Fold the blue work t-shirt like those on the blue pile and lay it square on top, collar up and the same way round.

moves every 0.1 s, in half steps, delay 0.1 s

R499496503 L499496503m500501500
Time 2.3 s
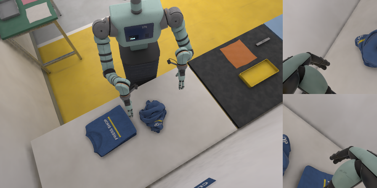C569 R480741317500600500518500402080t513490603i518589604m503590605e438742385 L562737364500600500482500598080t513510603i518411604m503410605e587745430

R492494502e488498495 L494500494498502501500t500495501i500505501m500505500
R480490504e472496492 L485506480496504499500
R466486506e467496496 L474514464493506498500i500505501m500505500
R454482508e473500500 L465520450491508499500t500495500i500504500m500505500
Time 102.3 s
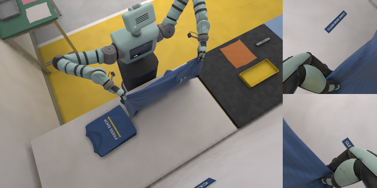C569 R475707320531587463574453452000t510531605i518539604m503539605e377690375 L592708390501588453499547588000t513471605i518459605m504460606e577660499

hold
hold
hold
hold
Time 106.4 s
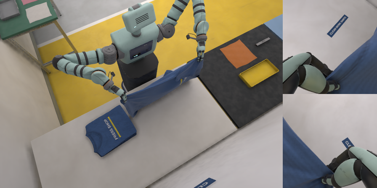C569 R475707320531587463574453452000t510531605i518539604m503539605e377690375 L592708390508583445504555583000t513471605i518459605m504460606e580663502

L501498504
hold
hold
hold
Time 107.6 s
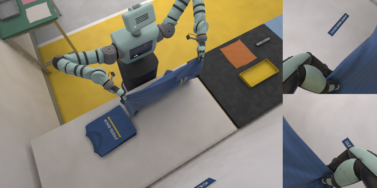C569 R475707320531587463574453452000t510531605i518539604m503539605e377690375 L593709390508583445503555583000t513471605i518459605m504460606e581664503

L511490488508490498500
L508490491504492499500e522512497
L505494494506492498500e566552515
L505496496510492499500e578566509
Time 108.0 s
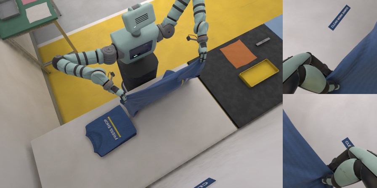C569 R475707320531587463574453452000t510531605i518539604m503539605e377690375 L595708387514586451497550586000t513471605i518459605m504460606e580662499

R502496506500500500500 L507494496512490498500e582570495
L505494494514490498500e582574480
L499492496514490498500e580578468
L494494500514492498500e575582459
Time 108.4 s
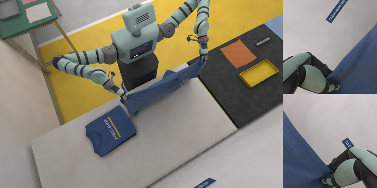C569 R475707321531587463574453452000t510531605i518539604m503539605e377690375 L596707386517590459492543590000t513471605i518459605m504460606e598677498

L494494506514494498500e565578452
L490496514518498498500e550562453
L479494521522506497500e534540454
R499496503 L477492528524510497500e523528461
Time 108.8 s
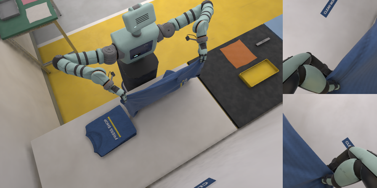C569 R475707320531587463574453452000t510531605i518539604m503539605e377691375 L594707387519594472489530595000t513471605i518459605m504460606e612693488

L483492526520512496500e519528469
L489494518512510498500e514522477
L497496509e507512487
L499496504502502499500
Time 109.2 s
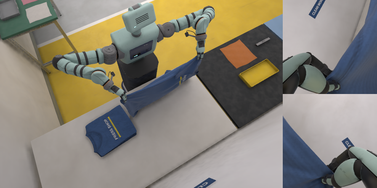C569 R475706320531587463574453452000t510531605i518539604m503539605e377690375 L591706392519596482497519598000t513471605i518459605m504460606e616699481

hold
hold
hold
hold
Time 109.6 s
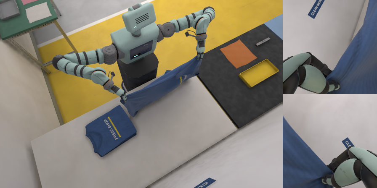C569 R475707320531587463574453452000t510531605i518539604m503539605e377690375 L591706392519597482498519598000t513471605i518459605m504460606e616699481

hold
hold
hold
hold
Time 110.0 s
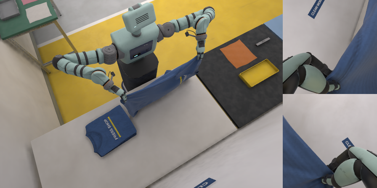C569 R475707320531587463574453452000t510531605i518539604m503539605e377690375 L591706392519596482498519598000t513471605i518459605m504460606e616699481

hold
hold
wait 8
R505504494 L506506494496500501500
R509514482500502500500 L513514481495500504500
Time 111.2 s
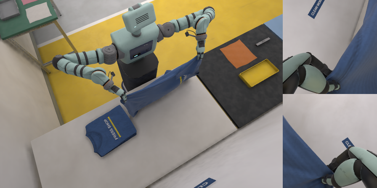C569 R475707320531587463574453452000t510531605i518539604m503539605e377690375 L591706392519596482498519598000t513471605i518459605m504460606e616699481

R516522472500504500500 L518524469491500505500
R522528464500504500500 L523532459487500506500
R523534461500504500500 L526536456485502507500
R525538459500506500500 L527538454483502507500e511572475
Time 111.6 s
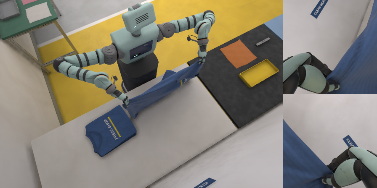C569 R478712314530588462573453450000t510531605i518539604m503539605e380690369 L595711385516596476497525597000t513471605i518459605m504460606e618706478

R524538457499506498500 L528540455483500507500e508578472
R524538457497506499500 L526542456483500507500e504580472
R524540457498506501500 L526542456483502507500
R524540457500506500500e535508457 L526542456483502507500
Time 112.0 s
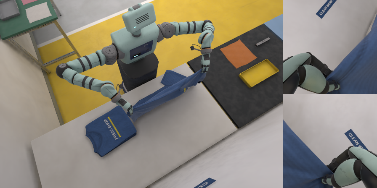C569 R484721304529587461570453447000t510531605i518539604m503539605e386691360 L601721374509593465496536593000t513471605i518459605m504460606e620723472

R524540457500506500500e535508459 L524542457485500507500
R526540456498506501500e537512459 L524542457487498506500
R526542456500508500500e541520458 L524544457492494502500
R526542456500510500500 L525542459498490501500
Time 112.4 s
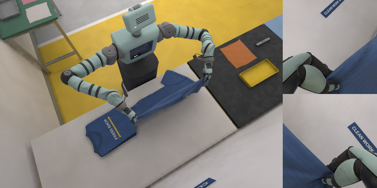C569 R490731294527588460568453444000t510531605i518539604m503539605e393694351 L606731363503589455494545589000t513471605i518459605m504460606e618738467

R523544455501510502500 L523544459502490499500
R524542457501510502500 L521542460502490499500
R526544456500510500500 L521544460500490500500
R526544456500510500500 L521544462500490500500
